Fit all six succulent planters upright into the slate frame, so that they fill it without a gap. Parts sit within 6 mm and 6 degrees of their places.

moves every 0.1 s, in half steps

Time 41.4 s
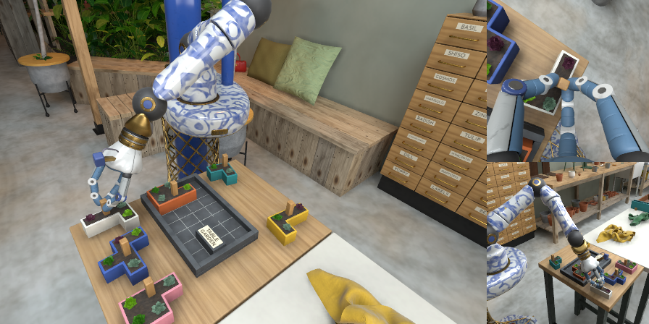C535 R423613369458581459431500573006t500479645i505503646m495503646e504516433

hold
R509478498500494500500
R518454495500484500500
R532442488500470500500e503458532
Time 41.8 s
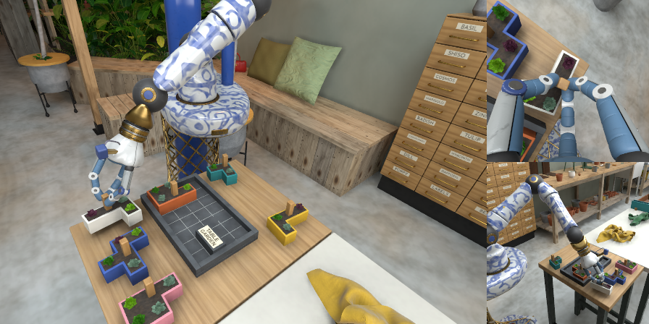C535 R426607368461581456425500566006t500479645i505503646m495503646e504512436

R547438482500458500500e500458535
R556448478501452498500
R556462478501450498500
R557478476501448498500
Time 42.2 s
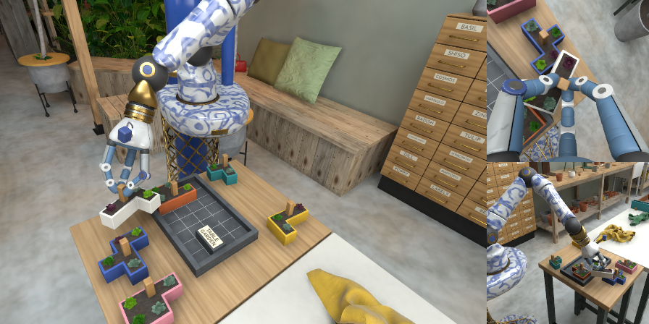C535 R439597363480581445406501535006t500479645i505503646m495503646e503503442

R558490477501446498500e490492499
R558498477501446498500
R559502475501448498500
R559504475501448498500
